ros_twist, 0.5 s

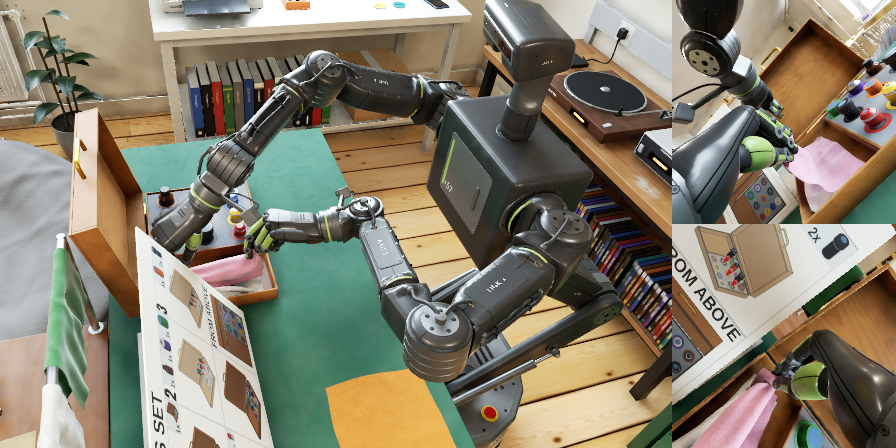R 670 19 871, 10 -4 -99, 93 35 8, 0, tips 14 41 125, 25 49 125, 5 48 126, -10 43 56, -22 42 51. L 531 15 877, 65 0 -76, -73 27 -63, 0, tips 15 -45 125, 26 -50 126, 6 -52 127, -10 -42 56, -22 -42 51. Base. Camera 649 715 1635, -27 -67 -69, -95 30 8

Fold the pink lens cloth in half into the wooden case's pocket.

right_twist: {linear: {x: 0.000, y: 0.005, z: -0.006}, angular: {x: 0.00, y: 0.00, z: 0.00}}
right_gripper: {position: 0.000}
right_thumb: {thumb_x: 0.000, thumb_y: 0.000, thumb_z: 0.000}
right_index: {index_x: 0.000, index_y: 0.000, index_z: 0.000}
right_middle: {middle_x: 0.000, middle_y: 0.000, middle_z: 0.000}
right_ring: {ring_x: 0.000, ring_y: 0.000, ring_z: 0.000}
right_little: {little_x: 0.000, little_y: 0.000, little_z: 0.000}
left_twist: {linear: {x: 0.000, y: 0.006, z: -0.007}, angular: {x: 0.00, y: 0.03, z: 0.00}}
left_gripper: {position: 0.000}
left_thumb: {thumb_x: 0.000, thumb_y: 0.000, thumb_z: 0.000}
left_index: {index_x: 0.000, index_y: 0.000, index_z: 0.000}
left_middle: {middle_x: 0.000, middle_y: 0.000, middle_z: 0.000}
left_ring: {ring_x: 0.000, ring_y: 0.000, ring_z: 0.000}
left_little: {little_x: 0.000, little_y: 0.000, little_z: 0.000}
cmd_vel: {linear: {x: 0.000, y: 0.000}, angular: {z: 0.000}}
